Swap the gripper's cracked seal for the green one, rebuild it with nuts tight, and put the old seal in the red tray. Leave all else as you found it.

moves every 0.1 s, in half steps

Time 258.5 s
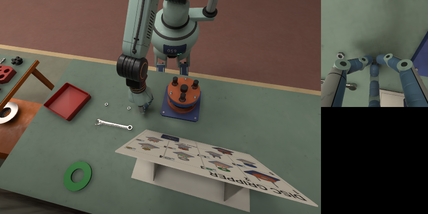C561 R479649325500600499588499452009t500488646i511506646m489506646e502532390

R500518500t500501499i498499499m502498499
Rt500499500i501501500m499501500
Rt500497500i503502500m497502500
Rt500496500i504503500m496502500
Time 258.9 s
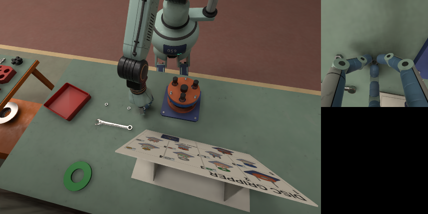C561 R479650326500600499588499453013t500485646i513507646m487507646e501533390

hold
Rm498501500
hold
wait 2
R500482500500504500500t500488500i512507500m489507500
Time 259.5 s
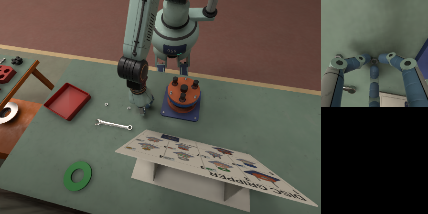C561 R479650326500600499588499453019t500483646i515509646m485508646e502533390

R500460500500508500500t500486500i515509500m488507500
R500440500500520500500t500489500i511506500
R498424499500536500500i504502500
R498408499502548501500
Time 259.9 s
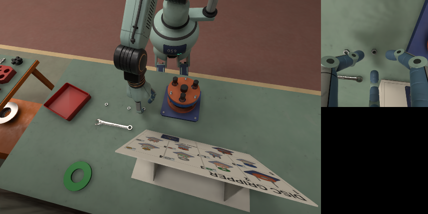C561 R479638325500600498579499439046t500469646i527516646m474515646e503527395

R502394501502554501500
R512388502500560500500
R528392505500564500500
R565430513503564499500
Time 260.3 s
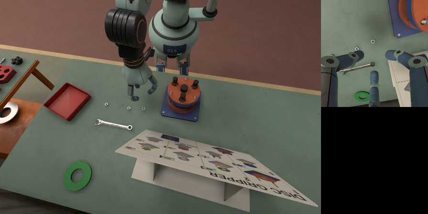C561 R482614326499600498545499411046t500469646i527516646m473515646e507518403

R601472518503562499500
R620494524500564500500
R620498526500562500500
R610500523501554498500
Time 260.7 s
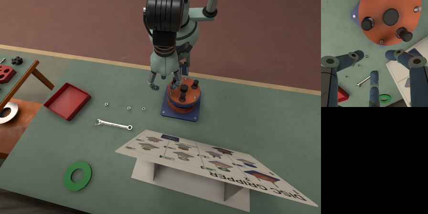C561 R502610330499600499505499400046t500469646i527516646m473515646e516513410

R595506518501544498500
R571518514501526498500
R547530511
R523540505
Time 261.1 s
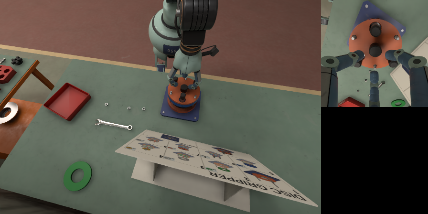C561 R522614334500600499479499402046t500469646i527516646m473515646e521512412

R508544501
R500540500
R498530499t500504500i496498500m504498500
R500518500
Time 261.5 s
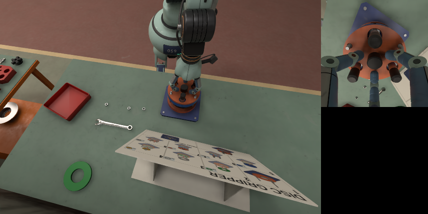C561 R523622334500600499479499402045t500470646i526515646m474515646e521514408

Rt500504500i496498500
Rt500504500i496498500m504498500
Rt500504500i496498500m504498500
Rt500504500i496498500m504498500
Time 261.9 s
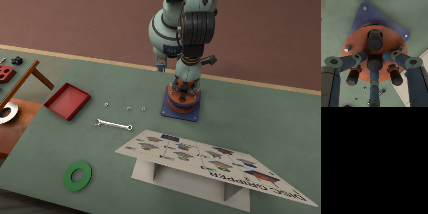C561 R523623334500600499479499402034t500476646i521513646m478512646e521514408

Rt500504500i496497500m504498500
Rt500504500i496497500m504498500
Rt500504500i496497500m499500500
Rt500503499i495497498m506497498
Rt500513494i482490490m518489490
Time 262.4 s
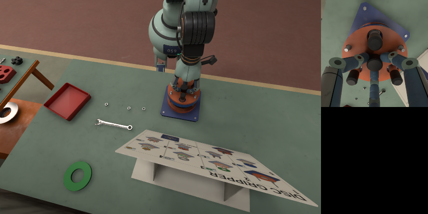C561 R523623334500600499479499402026t500480647i518510647m481511647e521514408

Rt500518490i477486485m525486485
hold
Ri478487486m523487486
Rt500516492
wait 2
R499488502
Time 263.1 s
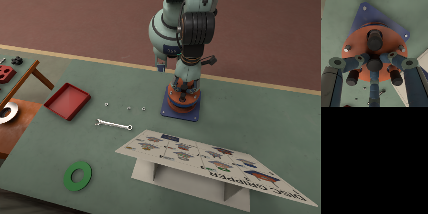C561 R523623334500600499479499402024t500481646i517510646m482510646e521514408

R499476502
R500460500
R500448500t500518491i477487485m524486485
R500444500t500520489i474485482m527484482
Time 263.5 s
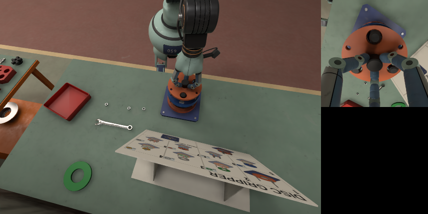C561 R523614334500600499479499402024t500481646i517510646m482511646e521512412

R500450500t500522488i471484480m529483480
R500470500t500523486i470483478m531482478
hold
R500498500t500523487
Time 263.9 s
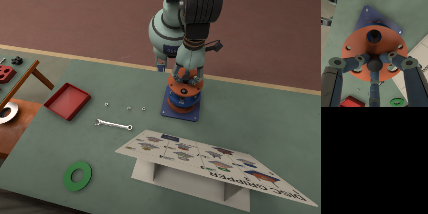C561 R523609334500600499479499402023t500481645i517510646m482511646e521510414

hold
R503498497
R522496484499500502500
R544496468
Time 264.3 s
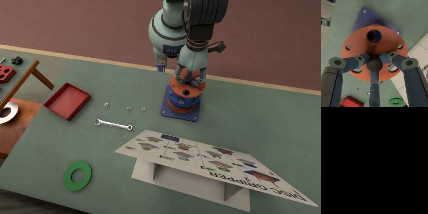C561 R526608332500600499479499402023t500481645i517510646m482511646e522511413

R564496451
R576498440
R587500433498500499500
R594504429
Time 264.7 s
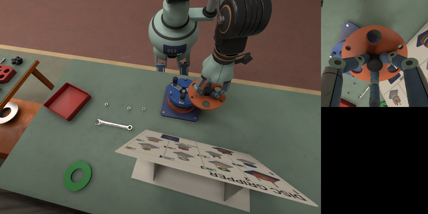C561 R543608318499600499479499402023t500482645i517510646m482511646e527518403

R594520429
R583544436
R558578458
R530604478498500499500
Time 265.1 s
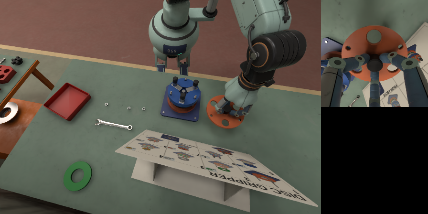C561 R559621307499600499479499402023t500482645i517510646m482511646e536533389

R509608492
R501602498m530481478
R497584501
R497568501
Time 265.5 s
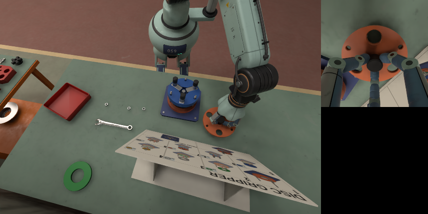C561 R559642306499600499479498402023t500481645i517510646m482511646e538541383

R497548501
R499534502t500517491i476487485m524485485
R499516502t500506497i491495496m509494496
Rt500499500i501500500m499500500
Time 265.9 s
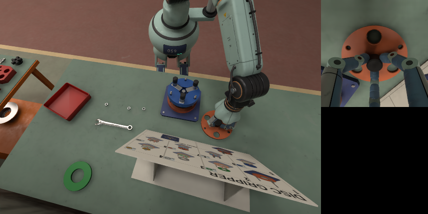C561 R559648306499600498479498402025t500480645i517510646m482511646e538544381

Rt500497500i503502500m497502500
Rt500496500i504502500m496502500
Rt500490500i509505500m492504500
Rt500491501
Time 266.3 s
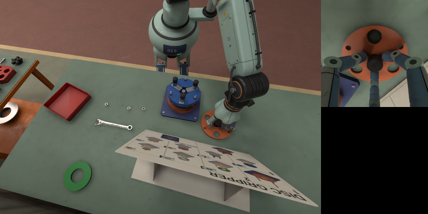C561 R559648306499600498479498402039t500473646i523513646m476514646e538544381

Rt500494501i505503500m496502500
hold
hold
R500490500t500492500i506503500m494503500
R500476500503500499500t500478500i516509500m484509500
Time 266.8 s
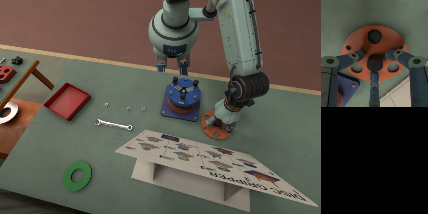C561 R559647306499600498479498402048t500468646i527516646m473516646e538544381

R501466498t500470500i525515500m474515500
R501462498t500466500i531518500m469518500
R500458500t500468500i527516501m472516501
R500456500t500478499i521512499m479512499
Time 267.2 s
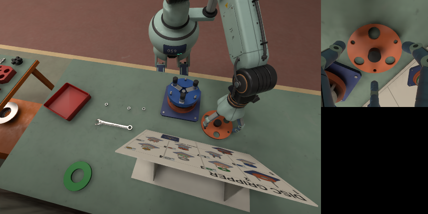C561 R559639306500600499479499402124t500428647i559534648m440534648e538541383

R500450500t500490499
R500446500i505503499
R500438500
R497438501
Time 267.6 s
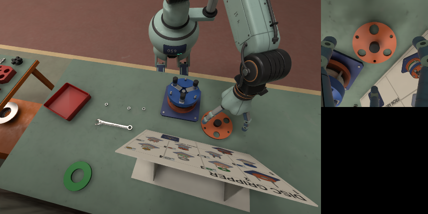C561 R559629306500600499479499402142t500418646i571541646m429541647e537536386

R492438506
R484438512
R476446517
R469456524
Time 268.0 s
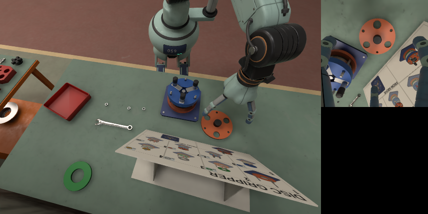C561 R557615308500600499479499402142t500418646i571541646m429541647e535530391

R460474531
R450490537
R447498540
R448498538
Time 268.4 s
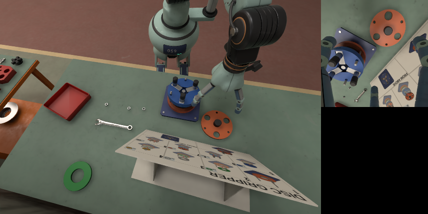C561 R546611316500600499479499402142t500418646i571541646m429541647e530522398

R450500539
R449500540
R450500537
R454500533
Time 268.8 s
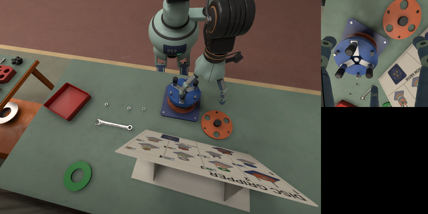C561 R535611325500600499479499402142t500418646i571541646m429541647e525516406

R459500531
R463502530
R467506525
R472514521
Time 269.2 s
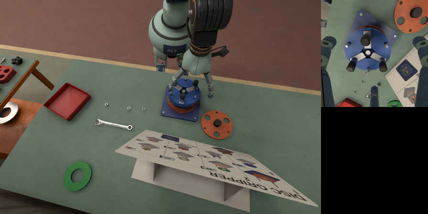C561 R527611331500600499479499402142t500418646i571541646m429541647e522512411

R477516518
R483520513
R491534508
R497548503
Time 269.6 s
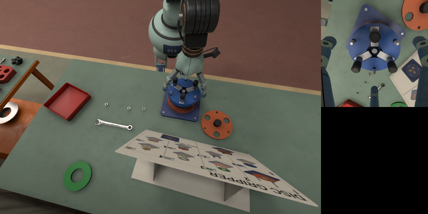C561 R523616334500600499479499402142t500418646i571541646m429541647e521512411

R498556499
R500554500
R500548500
R500534500
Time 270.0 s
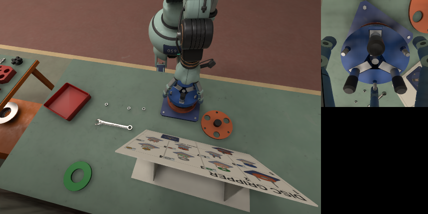C561 R523628334500600499479499402142t500418646i571541646m429541647e521516406

R500518500
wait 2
Rt500505500i495497500m505498500
Rt500506500
Rt500505500i496497500m504498500
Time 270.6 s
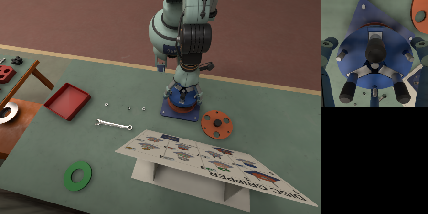C561 R523630334500600499479499402137t500423646i566538647m434539647e521516405

Rt500504500i496498500m504498500
Rt500503500i496498500m504497500
Rt500503500i496498500
Rt500503500i500501500m499500500
Rt500503500i501500500
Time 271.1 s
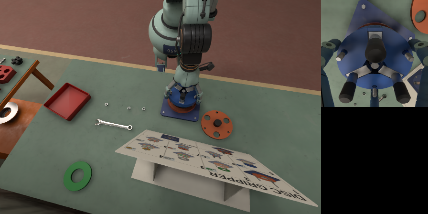C561 R523630334500600499479499402131t500428646i564537646m436537647e521516405

Rt500504501i492495502m508495502
R500500500t500518503i472484502m528484502
Rt500532502i456474498m544474498
Rt500538500i450472495m549472495
Ri451472494
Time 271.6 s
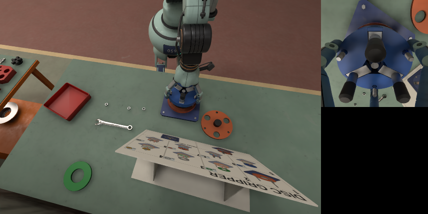C561 R523630334500600499479499402125t500430648i561535647m438535647e521516405

hold
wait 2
R500490500
R500478500
R500462500
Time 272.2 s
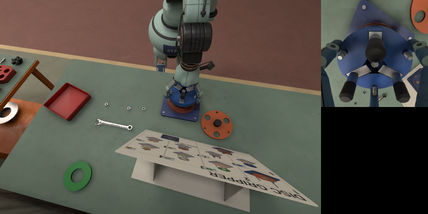C561 R523628334500600500479500402125t500430648i561535647m438535647e521516405

R500446500
R500440500
R500436500
R500456500
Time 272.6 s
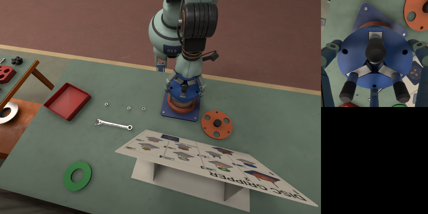C561 R523618334500600499479499402125t500430648i561535647m438535647e521513410

R500480500
hold
hold
R528492498
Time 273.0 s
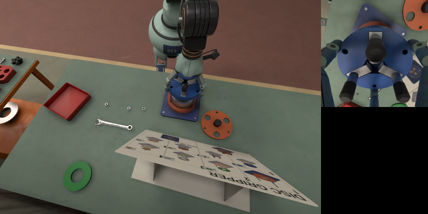C561 R523617334500600499479499402125t500430648i561535647m438535647e521512411

R557490493
R583490489
R599492488
R609494487
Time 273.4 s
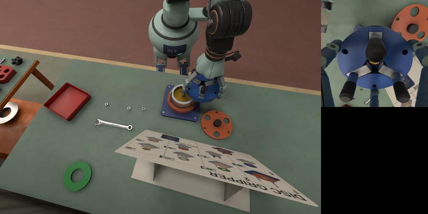C561 R542616331499600499479499402125t500430648i561535647m438535647e526514408

R619494484
R623494483
R625494483
R623492485t500536499i452471494m550472494
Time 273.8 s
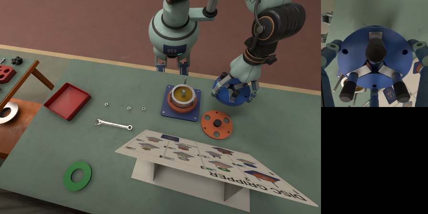C561 R566617328499600500479499402125t500430648i561535647m438535647e537520402

R623492485
R623496483
R621508484498500499500
R600540488
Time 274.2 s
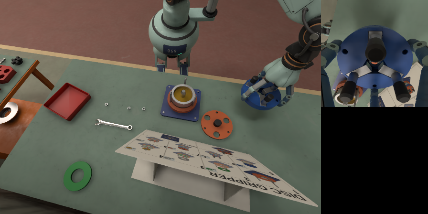C561 R596619323499600499479499402125t500430648i562535647m439535647e550530396

R575572490
R540588494
R511590497
R497580501
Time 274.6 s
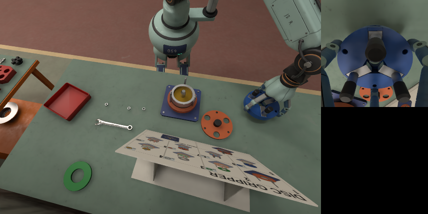C561 R604639322499600499479499402125t500430648i562534647m439535647e558542390

R496564501
R497544501
R497534501t500527501i462478499m537478499
R497516501t500509501i487493502m513493502
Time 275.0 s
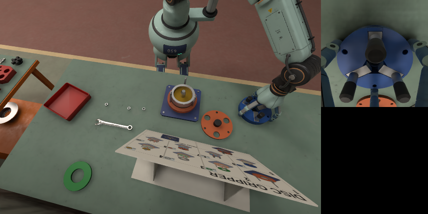C561 R603649322500600499479499402126t500430647i562535647m438535647e560547387

R497500501t500499500i501500500m499501500
Rt500497500i503501500m497502500
Rt500495500i504502500m496502500
Rt500492500i507505500m492505500
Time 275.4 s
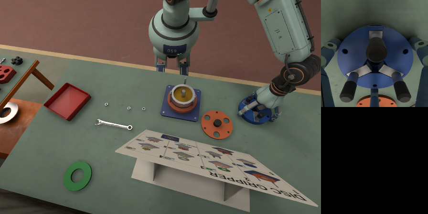C561 R603649322500600499479499402135t500425647i567537647m434538647e560547387

Rt500491499m494504500
Ri503503500
Rt500498500
hold
hold
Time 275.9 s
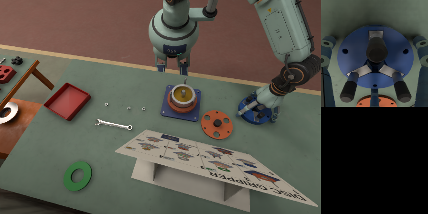C561 R603650322500600499479499402142t500418647i571541646m429541647e560547387

hold
R500482500
R500460500
R500438500
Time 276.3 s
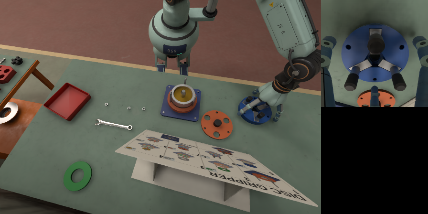C561 R603644322500600499479499402142t500418647i571541646m429541647e559545388

R500430500t500506500i494497500m505497500
R500442500t500512500i489494500m510494500
R500460500i490494500
R500466500500506500500t500509499i490494499m508495499
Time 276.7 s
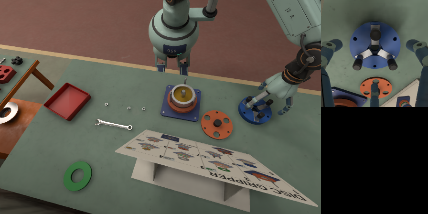C561 R603632322500600499478499402125t500429647i560535647m439535647e558540391

R500464500500512500500t500506500i490494500m508495500
R498458499500516500500t500506500i490494500m509495500
R494456500502518501500t500506500i489494500m510494500
R478460503500520500500t500507500i490494500m509495500
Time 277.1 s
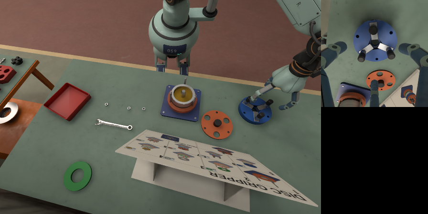C561 R602623323500600499467499406101t500437647i548528647m450529647e556537393

R458464506500522500500t500507500i490494500m509495500
R448468506500524500500t500508500i489494500m510494500
R443474507500524500500t500508500i490494500m510494500
R438486510500524500500t500509500i490494500m510494500
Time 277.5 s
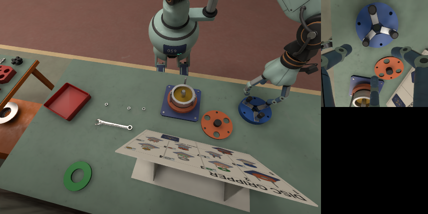C561 R590617324500600498450499413077t500447647i536521647m461523647e550529396

R434496510502526501500t500509500i490494500m510494500
R434498508502526501500t500511500i489494500m511494500
R434498508500526500500t500512500i494497500m511494500
R434500510500526500500t500512500i495498500m505497500
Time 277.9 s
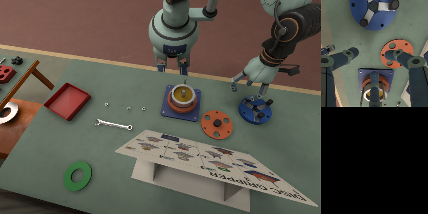C561 R576617326501600499434499425051t500461647i526515647m473516647e542523400

R434500510500526500500t500513500i497498500m505497500
R434500508499526502500t500502499i497498499m504498499
R434500508501526503500t500508497i487492495m514492495
R434500508502524501500t500503499i497498499m504498499
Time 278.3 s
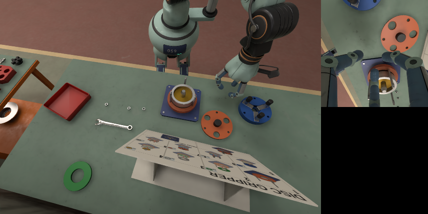C561 R562617328500600499421499439032t500470645i518510644m482511645e535519403

R434500510500524500500t500512497i490494496m511494495
R434500510500526500500t500501501i506504502m494503502
R436498509500526500500t500500501i501501501m499500501
R434500508500526500500t500497502i507504503m492504503
